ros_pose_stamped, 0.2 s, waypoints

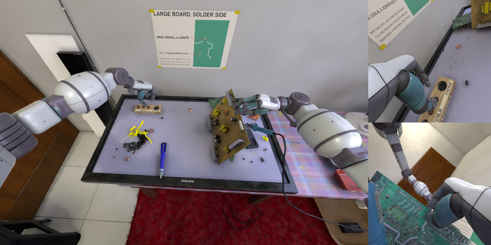R 697 -261 806, 8 80 -59, -6 60 80, 0, tips 21 51 152, 29 69 154, 6 69 153. L 898 222 685, -2 -1 -100, -73 68 1, 19, tips 21 -31 153, 23 -86 155, 9 -54 93. Base. Head 0 52. Camera 231 0 1315, 62 0 -78, 0 -100 0
right_pose: {position: {x: 0.6973, y: -0.2609, z: 0.8056}, orientation: {x: -0.011, y: 0.892, z: 0.449, w: 0.049}}
right_gripper: {position: 0.0000}
right_thumb: {thumb_x: 0.0210, thumb_y: 0.0513, thumb_z: 0.1524}
right_index: {index_x: 0.0291, index_y: 0.0686, index_z: 0.1536}
right_middle: {middle_x: 0.0056, middle_y: 0.0695, middle_z: 0.1532}
left_pose: {position: {x: 0.8982, y: 0.2215, z: 0.6851}, orientation: {x: 0.400, y: -0.916, z: -0.001, w: 0.012}}
left_gripper: {position: 0.0190}
left_thumb: {thumb_x: 0.0214, thumb_y: -0.0306, thumb_z: 0.1532}
left_index: {index_x: 0.0226, index_y: -0.0858, index_z: 0.1545}
left_middle: {middle_x: 0.0089, middle_y: -0.0542, middle_z: 0.0927}
base: {forward: 0.0000, left: 0.0000, turn_left: 0.000}
head: {pan: -0.001, tilt: 0.902}

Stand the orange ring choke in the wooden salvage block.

right_pose: {position: {x: 0.6971, y: -0.2607, z: 0.8071}, orientation: {x: -0.008, y: 0.890, z: 0.453, w: 0.052}}
right_thumb: {thumb_x: 0.0231, thumb_y: 0.0725, thumb_z: 0.1432}
right_index: {index_x: 0.0291, index_y: 0.0492, index_z: 0.1446}
right_middle: {middle_x: 0.0060, middle_y: 0.0585, middle_z: 0.1463}
left_pose: {position: {x: 0.8781, y: 0.1615, z: 0.6951}, orientation: {x: 0.490, y: -0.864, z: 0.029, w: 0.113}}
left_gripper: {position: 0.0262}
left_thumb: {thumb_x: 0.0215, thumb_y: -0.0254, thumb_z: 0.1532}
left_index: {index_x: 0.0222, index_y: -0.0905, index_z: 0.1545}
left_middle: {middle_x: 0.0089, middle_y: -0.0535, middle_z: 0.0922}
base: {forward: 0.0003, left: 0.0004, turn_left: 0.000}
